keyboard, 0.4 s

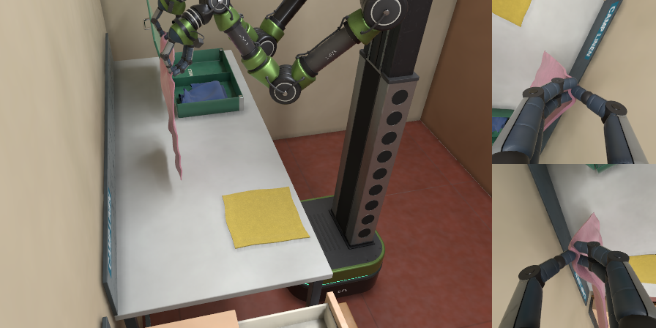R -278 663 1470, -34 94 -1, 94 34 -1, 0, tips 0 -5 141, 12 8 144, -12 9 144. L -215 660 1212, -34 91 -25, -73 -42 -54, 0, tips 0 3 141, 12 -4 143, -12 -7 144. Base. Camera 1953, 0 65 76, 100 -1 0

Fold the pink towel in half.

R> s1 L> s1
